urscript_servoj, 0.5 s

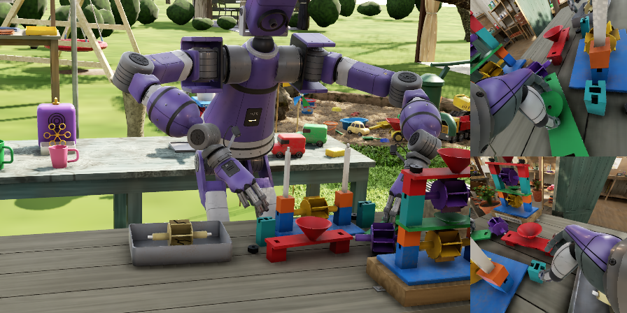R joints 125 57 -122 98 80 -16 54, 577 -179 111, -3 50 -87, 100 7 0, 44, tips 15 17 125, 24 76 125, 6 76 125, -10 40 66. L joints 109 47 -103 71 120 -38 -41, 600 212 51, -8 -7 -99, -66 75 0, 56, tips 15 -10 124, 24 -82 125, 6 -81 125, -10 -40 60. Torso joints 383. Base. Camera 2097 -772 665, -91 32 -25, 32 95 4
servoj([2.1844, 0.9897, -2.1281, 1.7082, 1.4025, -0.2833, 0.9466]) # right
rq_move(138) # right
set_thumb([0.015, 0.017, 0.125]) # right
set_index([0.024, 0.076, 0.125]) # right
set_middle([0.006, 0.076, 0.125]) # right
set_ring([-0.010, 0.040, 0.066]) # right
servoj([1.8974, 0.8165, -1.7954, 1.2382, 2.0938, -0.6713, -0.7082]) # left
rq_move(105) # left
set_thumb([0.015, -0.010, 0.124]) # left
set_index([0.024, -0.082, 0.125]) # left
set_middle([0.006, -0.081, 0.125]) # left
set_ring([-0.010, -0.040, 0.060]) # left
set_torso([0.383])
set_base([0.000, 0.000, 0.0000])

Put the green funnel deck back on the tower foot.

servoj([2.1826, 0.9887, -2.1287, 1.7064, 1.4030, -0.2817, 0.9458]) # right
rq_move(137) # right
set_index([0.024, 0.077, 0.125]) # right
set_middle([0.006, 0.077, 0.125]) # right
set_ring([-0.010, 0.041, 0.066]) # right
servoj([2.1118, 0.8038, -1.7602, 1.3468, 2.1195, -0.9305, -0.7065]) # left
rq_move(144) # left
set_thumb([0.016, -0.032, 0.121]) # left
set_index([0.023, -0.069, 0.123]) # left
set_middle([0.006, -0.071, 0.123]) # left
set_ring([-0.010, -0.041, 0.057]) # left
set_base([0.000, 0.000, 0.0001])
